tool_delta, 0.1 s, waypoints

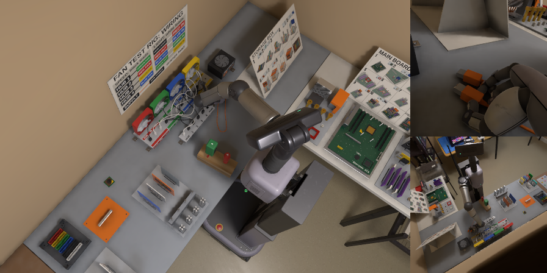R 154 1642 889, 5 79 61, 100 -1 -8, 3, tips 16 30 90, 15 53 92, 5 37 53, -8 35 47. Base. Camera 2443, 4 93 36, 100 -5 0

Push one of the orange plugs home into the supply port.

R520506482506500492497t504528473i509469471m500500500r499501499 B500500500
